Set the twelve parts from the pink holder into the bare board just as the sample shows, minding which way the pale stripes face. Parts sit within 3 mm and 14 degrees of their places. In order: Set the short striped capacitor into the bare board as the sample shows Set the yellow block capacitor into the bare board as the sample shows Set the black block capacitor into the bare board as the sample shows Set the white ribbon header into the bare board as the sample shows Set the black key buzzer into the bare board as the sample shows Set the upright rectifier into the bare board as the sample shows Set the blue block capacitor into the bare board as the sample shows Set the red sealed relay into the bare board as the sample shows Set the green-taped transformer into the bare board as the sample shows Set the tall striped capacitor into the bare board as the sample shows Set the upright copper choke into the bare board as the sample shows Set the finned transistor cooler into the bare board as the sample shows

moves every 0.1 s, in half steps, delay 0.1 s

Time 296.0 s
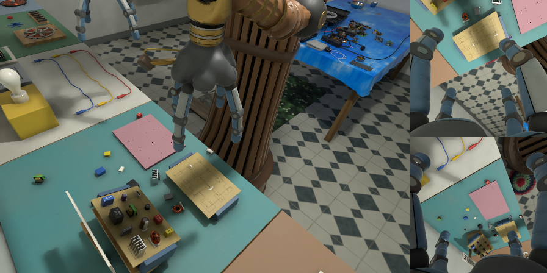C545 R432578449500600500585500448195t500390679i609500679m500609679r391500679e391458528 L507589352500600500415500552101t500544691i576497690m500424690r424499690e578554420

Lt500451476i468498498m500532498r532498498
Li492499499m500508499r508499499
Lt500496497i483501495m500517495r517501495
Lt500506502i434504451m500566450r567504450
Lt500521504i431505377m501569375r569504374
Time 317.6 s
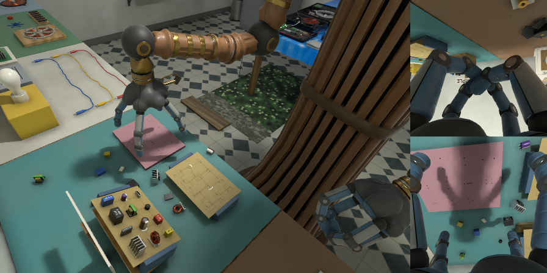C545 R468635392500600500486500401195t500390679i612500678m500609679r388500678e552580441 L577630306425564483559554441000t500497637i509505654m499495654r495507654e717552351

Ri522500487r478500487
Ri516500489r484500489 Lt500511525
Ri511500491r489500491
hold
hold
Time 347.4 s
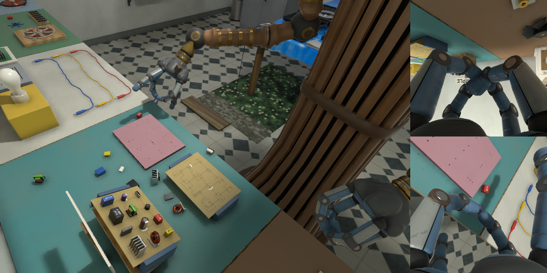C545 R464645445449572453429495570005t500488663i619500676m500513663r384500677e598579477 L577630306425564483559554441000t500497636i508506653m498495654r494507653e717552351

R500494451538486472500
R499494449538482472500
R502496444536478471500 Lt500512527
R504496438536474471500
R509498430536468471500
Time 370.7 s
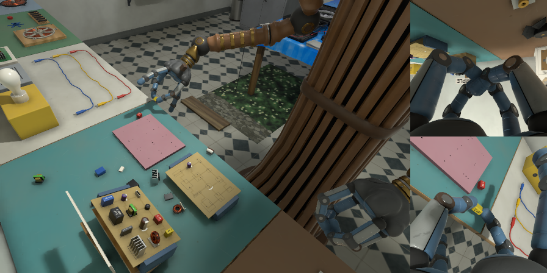C545 R464647451441558444431499572015t500483678i617500676m500518678r381500676e600576486 L577630306425564483559554441000t500496636i508506652m498495653r494508653e717552351

R501486465533494474500t500504498i502500499m500494497
R503488463537490475500m500493496
R504488460537486475500t500506497i501500500m500491496r502500501
R506490455537484473500t500507496m500490495 Lt500511527
R507494452538482472500t500508496i498500501m500489495r503500501
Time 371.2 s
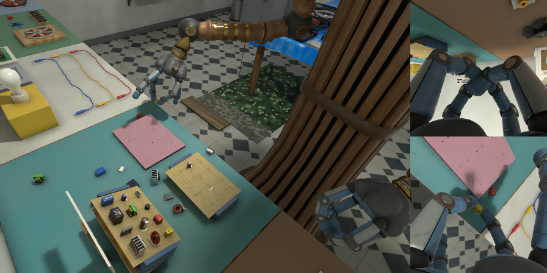C545 R466643442461585464424493565016t500483679i618500676m500518678r382500676e593579482 L577630306425564483559554441000t500497635i508506652m498494653r494507653e717552351

R507496448538478472500m500489494
R513496439538474470500
R522496429535470469500t500507496
R536496415532464472500
R549500406527458476500
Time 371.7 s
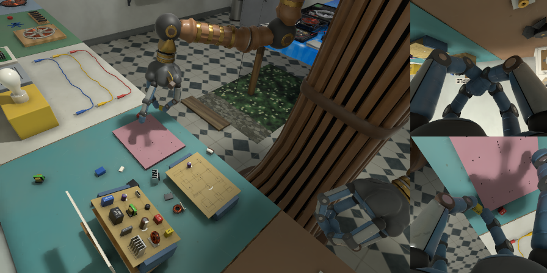C545 R473641426490599490409495542015t500483678i616500677m500518678r384500677e574583466 L577630306425564483559554441000t500497635i508506652m498494653r494507653e717552351

R561502403518458485500
R568504405508458493500
R571506408502460495500
R571506408499460496500
R571506406499460498500
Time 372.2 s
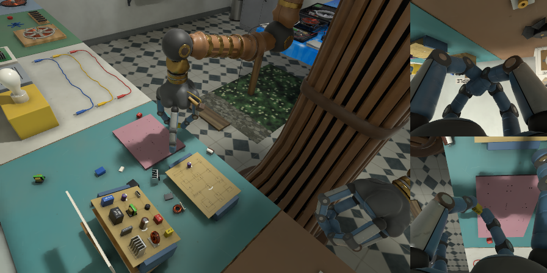C545 R492640400499600501400499504015t500483678i616500677m500518678r384500677e570583458 L578630306425564483559554441000t500497635i508506652m498494653r494507653e717552351

R571506406499462498500
R569506407499462498500t500506497m500491496 Lt500512527
R569506407499462498500t500507496m500490495
R569506408499462498500t500506497m500491496
R569508408499462498500t500505497m500492496r501500500
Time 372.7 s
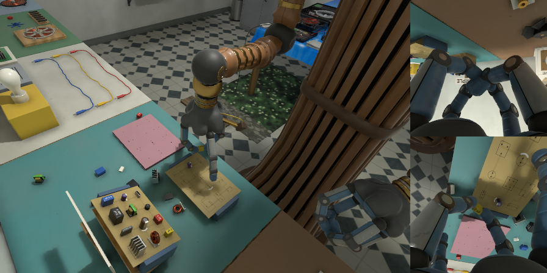C545 R512640374499600501406499467015t500484678i616500677m500518678r384500677e570583454 L577630306425564483559554441000t500496636i508506652m498495653r494508653e717552351

R568510409499462498500t500506497m500491495
R563514415500464500500t500505498m500492496
R557516426500468500500t500506497m500491495r499500500
R545518439499474498500t500507496m500490495 Lt500511527
R526526462499484498500t500508496
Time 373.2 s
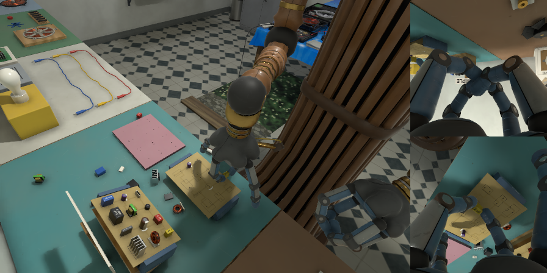C545 R531643351498600502422500437015t500483679i616500677m500518678r384500677e569583443 L577630306425564483559554441000t500497635i508506652m498494653r494507653e717552351

R510530481497492499500m500489494
R502522495
R497510499
Rt500505497m500493496
Rt500503498i504500498m500496498r496500498
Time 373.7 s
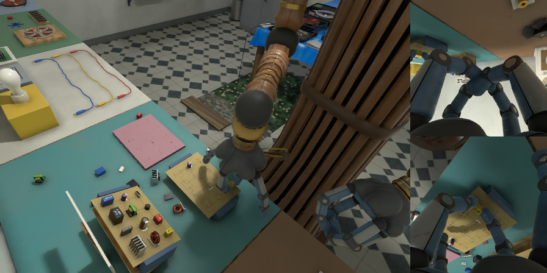C545 R534647347499600501426500433015t500483679i616500677m500518678r384500677e568582440 L577630306425564483559554441000t500497635i508506652m498494653r494507653e717552351

Ri507500496r493500496
R496504500499502496500i509500496r491500496
R493506498i507500496r493500496
R493512498499500496500
R496514500499500498500i503500498r497500498 Lt500512527
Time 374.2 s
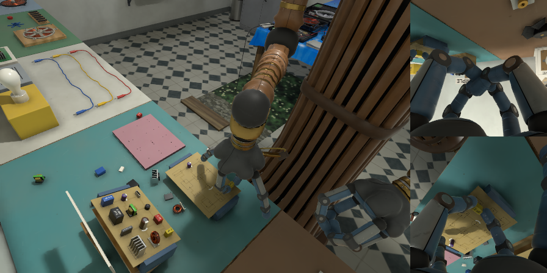C545 R533647347501600500425501433016t500483678i625500672m500519678r375500672e568582440 L577630306425564483559554441000t500497635i508506652m498494653r494507653e717552351

R497512499
R497510499
R497508499
R497508499
R496510500
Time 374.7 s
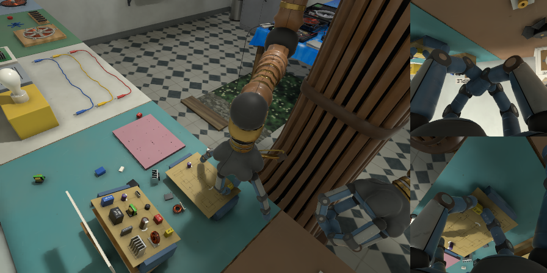C545 R533649347501600500425501433016t500483678i627500671m500519678r373500671e568582440 L577630306425564483559554441000t500497635i508506652m498495653r494508653e717552351

R496512500
hold
Lt500511527
hold
hold
Rt500502499m500497499
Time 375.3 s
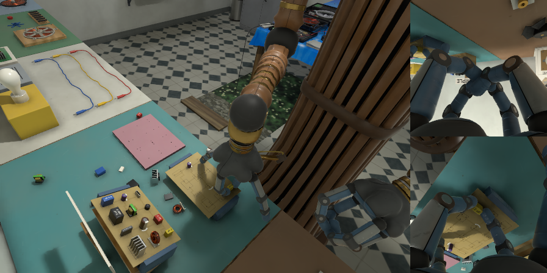C545 R533650347501600500425501433016t500483678i627500671m500519678r373500671e568582440 L577630306425564483559554441000t500497635i508506652m498494653r494507653e717552351

Rt500501500m500499500
Rt500499500m500501500
Rt500499500
Rt500498499m500502499
Rt500497500m500503500
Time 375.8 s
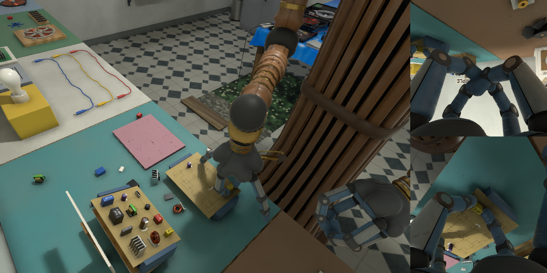C545 R533650347501600500425501433019t500481679i627500671m500520679r373500671e568582440 L577630306425564483559554441000t500497635i508506652m498494653r494507653e717552351

Rm500503500
Rt500497500i508500495r492500495
R497500499t500498500i512500492r488500492 Lt500512527
R497486499i513500491r487500491
R497472499i510500492r490500492
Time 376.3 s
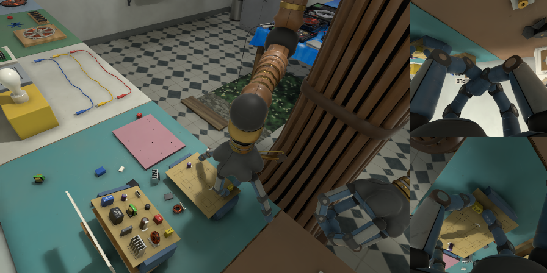C545 R533649347501600500425501433026t500477679i636500665m500523679r364500665e568582440 L577630306425564483559554441000t500496635i508506652m498495653r494507653e717552351

R496470500i507500494r493500495
R496478501
R496492500r498500498
R497500499r499500499
Ri501500499
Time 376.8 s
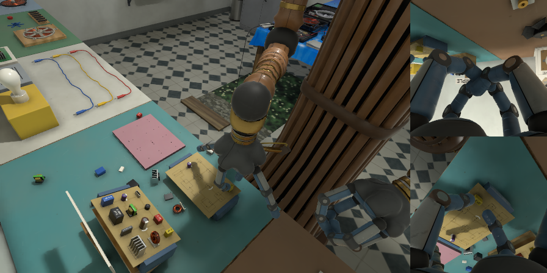C545 R533643347501600500425501433026t500477679i645500658m500523679r355500658e568582440 L577630306425564483559554441000t500497635i508506652m498494653r494507653e717552351

Lt500511527
R489502500500504500500t500496500m500504500
R467488502498516501500t500492500m500508500
R442474505497530499500
R413470508495544498500
R392472510495556498500
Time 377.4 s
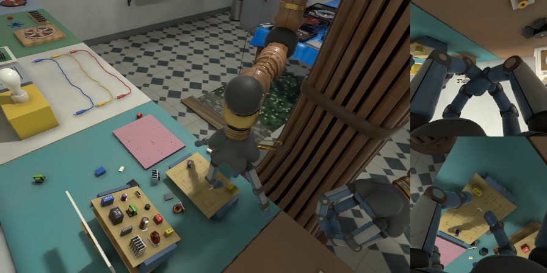C545 R527639348501600498418500443039t500470679i646500657m500529678r354500657e567582439 L578630306425564483559554441000t500497635i508506652m498494653r494507653e717552351

R382482512495562498500
R378494513495566498500e493498494
R378502513494566496500
R378504511494566496500
R375504515494566496500 Lt500512527
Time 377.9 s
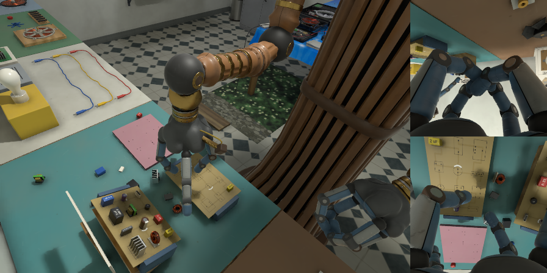C545 R496634351502600492400502499042t500469679i646500657m500531679r354500657e560579430 L577630306425564483559554441000t500497635i508506652m498494653r494507653e717552351

R375506515491564495500
R376512512491564495500
R387522512493560494500 Lt500512527
R420544510497542497500
R456564502499522498500
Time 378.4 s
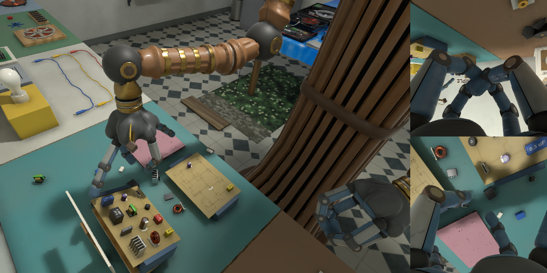C545 R463636354502599484419511557042t500469679i646500657m500531679r354500657e545572417 L577630306425564483559554441000t500496636i508506652m498495653r494508652e717552351

R483562496
R499546492500502504500 Lt500512527
R502528495
R499514498
hold
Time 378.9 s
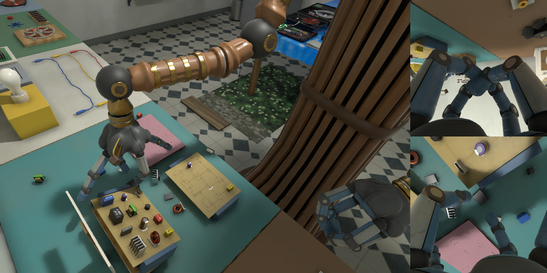C545 R459647354501599483425512565042t500469679i646500657m500531679r354500657e543571416 L578630306425564483559554441000t500497635i508506652m498494653r494507653e717552351

hold
hold
hold
R493508498
hold
hold
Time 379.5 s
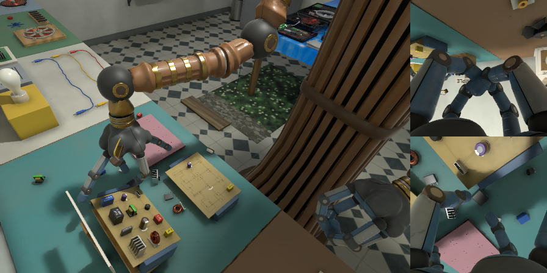C545 R459647354501599483425511565042t500469679i646500657m500531679r354500657e543571416 L577630306425564483559554441000t500497635i508506652m498494653r494507653e717552351

R495512498
R495532498499502498500
R496554500
R496556500
R495546498 Lt500512527
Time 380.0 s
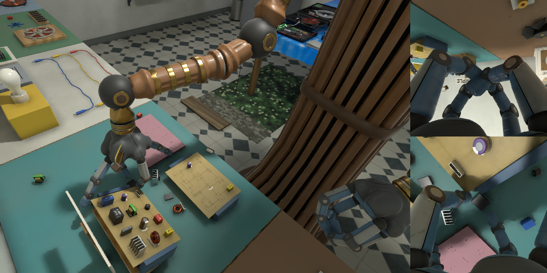C545 R459654354501599483425512565042t500469679i646500657m500531679r354500657e541570415 L577630306425564483559554441000t500497635i508506652m498495653r494508653e717552351

R494528500
hold
hold
hold
Rt500502500m500498500
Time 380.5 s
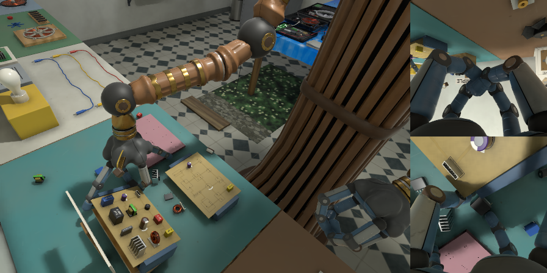C545 R459658354501599483425512565042t500469679i646500657m500531679r354500657e541570415 L578630306425564483559554441000t500497635i508506652m498494653r494507653e717552351

R495508498t500505500m500496500 Lt500511527
Rm500496500
Rt500505500m500495500
Rt500505500m500495500
Rt500505500m500495500
Rt500501500m500499500
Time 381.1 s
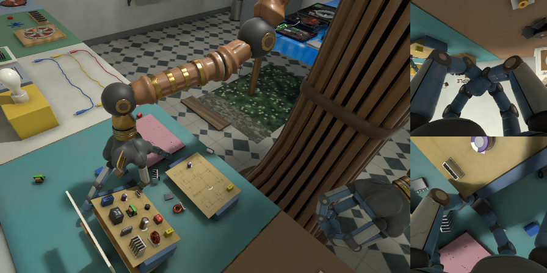C545 R459658353501599483425512565030t500476679i646500657m500526679r354500657e541570415 L577630306425564483559554441000t500497635i508506652m498494653r494507653e717552351

Rt500503498i499500502m500495497r501500501
Rt500506497i496500504m500490495r507500506
Rt500508496i492500506m500488494
Ri492500506r508500506 Lt500512527
Rt500508496i492500506m500488494r508500506
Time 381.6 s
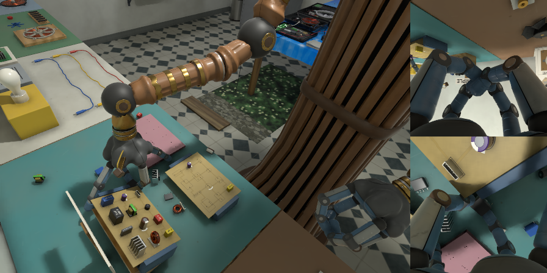C545 R459658353501599483425512565027t500478679i640500662m500524679r360500663e541570415 L577630306425564483559554441000t500497635i508506652m498494653r494507653e717552351

Ri492500506r508500506
Ri492500505r508500505 Lt500512527
Ri492500505r508500505
R494506500i492500505r508500505 Lt500512527
R494500500i492500505r508500505
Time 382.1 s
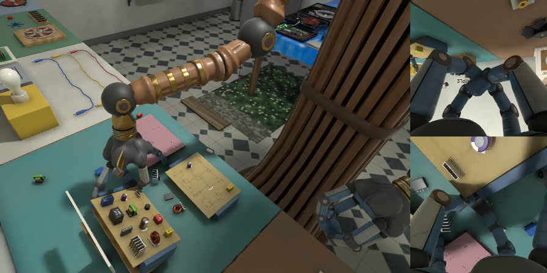C545 R459658353501599483425512565026t500478678i628500670m500524678r372500670e541570415 L577630306425564483559554441000t500496635i508506652m498495653r494508652e717552351

R494492502i491500505r509500505
R495480521500502500500i492500504
R496472545
R498474576499502498500i497500501r503500501 Lt500511527
R496478600499504498500
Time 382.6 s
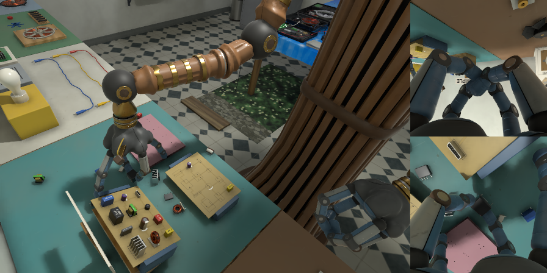C545 R459652361500599483426512566026t500478678i617500676m500524678r381500676e544572419 L577630306425564483559554441000t500497635i508506652m498494653r494507652e717552351

R496488615r503500501
R497496619501502497500
R498504621501504497500
R497506619
R497506619500504500500
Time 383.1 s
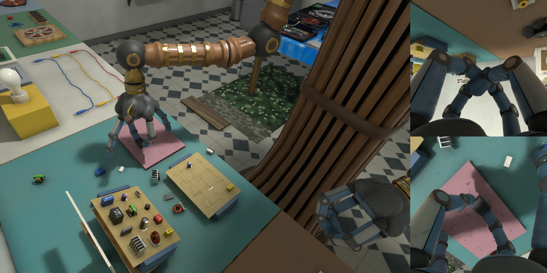C545 R459648393500598482428512568026t500478678i616500677m500524678r384500677e552579436 L577630306425564483559554441000t500497635i508506652m498494653r494507653e717552351

R498506621
R500508620501504497500
R497508619 Lt500512527
R497508619502504499500
R497510619
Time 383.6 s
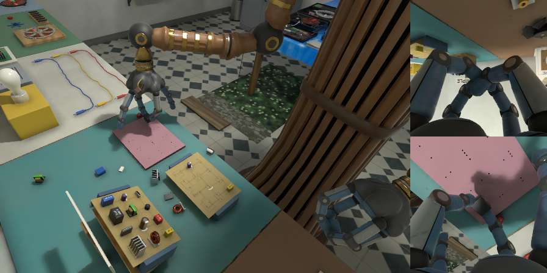C545 R460648426500598482430513570026t500478678i616500677m500524678r384500677e558582448 L577630306425564483559554441000t500497635i508506652m498494653r494507653e717552351

R498516615502504499500
R499526608 Lt500512527
R499532591
R497536570500502500500
R497538542 Lt500513527
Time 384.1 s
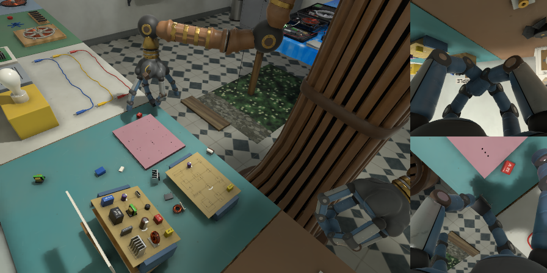C545 R460653455500598482432513572026t500478678i616500677m500524678r384500677e559582454 L577630306425564483559554441000t500496635i508506652m498495653r494508652e717552351

R497534519
R496522506503502501500 Lt500512527
Lt500511528
Lt500511527
Lt500511528
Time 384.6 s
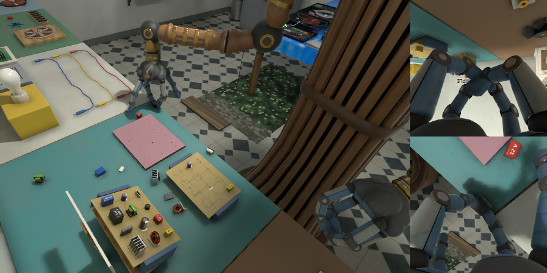C545 R460658459499598482432513573026t500478678i616500677m500524678r384500677e558582454 L577630306425564483559554441000t500497634i508506652m498494653r493507652e717552351

Lt500511527
Lt500511528
Lt500511527
R498504501 Lt500511528
Lt500511527
Lt500512528
R496506501 Lt500512527
hold
Rt500504498m500494498
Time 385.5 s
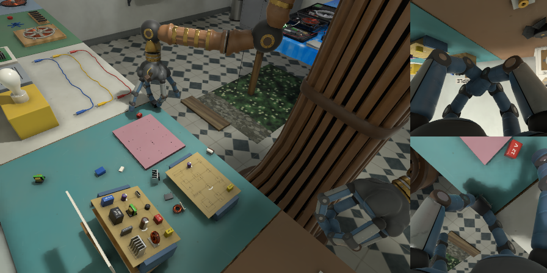C545 R460658459499598482432512573026t500478678i616500677m500524678r384500677e559582454 L577630306425564483559554441000t500497635i508506652m498494653r493507652e717552351

Rt500501500m500499500
Rt500499500m500501500 Lt500512528
Rt500498500m500502500
Rt500498499m500502499
Rt500497500m500503500
Rt500493500i512500494m500506500r487500494
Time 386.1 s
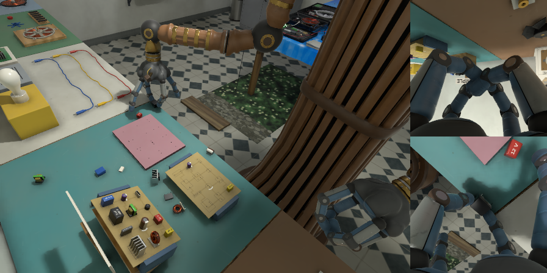C545 R460658459499598482432512573031t500475679i616500677m500526679r384500677e559582454 L577630306425564483559554441000t500496635i508506652m498494653r493508652e717552351

Ri517500491m500505500r480500489 Lt500512528
Ri517500490m500503500r481500489
Ri516500489r486500490 Lt500512527
R498504501500500504500i513500490r489500491 Lt500512528
R501502504497502514500i510500492r495500496 Lt500511527
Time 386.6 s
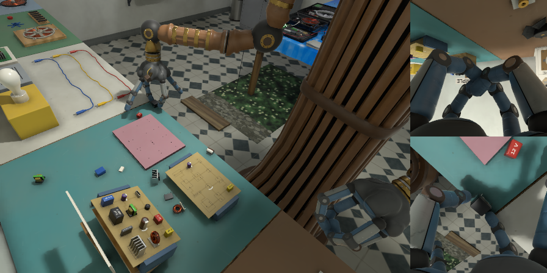C545 R460658459499598482432512573043t500468679i636500666m500531678r362500664e559582454 L577630306425564483559554441000t500497634i508506652m498494653r493507652e717552351

R504498505492504524500r492500493e602504585 Lt500512528
R507496508487504533500r495500496 Lt500511527
R508496510482502537500r497500497 Lt500512528
R513500510478502537500 Lt500512527
R514502509473502536500r498500498 Lt500512528
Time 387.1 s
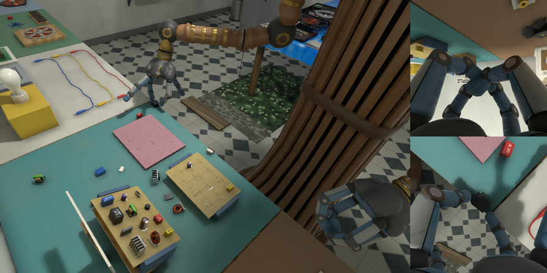C545 R462657460476594475432503574043t500468679i645500658m500531678r356500659e577583469 L578630306425564483559554441000t500497634i508506652m498494653r493507652e717552351

R517504511471502535500r496500496 Lt500512527
R517504511473500530500 Lt500512528
R515504511476500527500 Lt500512527
R510504509480500521500
R507506508485500517500 Lt500512528
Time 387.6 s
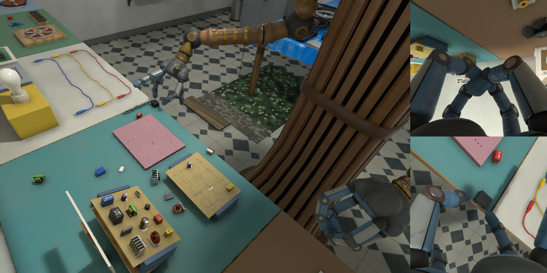C545 R466655462451575455433500574043t500468679i645500658m500531678r357500660e596578482 L577630306425564483559554441000t500496635i508506652m498494653r493507652e717552351

R504506505491502510500
R501506502495502504500
hold
hold
Lt500512528
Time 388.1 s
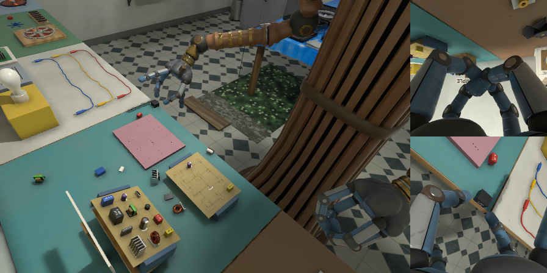C545 R467656462445567450433501574043t500468679i645500658m500531678r357500660e599577483 L577630306425564483559554441000t500497634i508506652m498494653r493507652e717552351

Lm503496374
R498502501 Lt500512527
Lt500512528
Lt500512527
Lt500512528
Lt500512527
Lt500512528
R497504499499500503500 Lt500512527
R497508499491498510500 Lt500512528
R497514503482498520500 Lt500512527
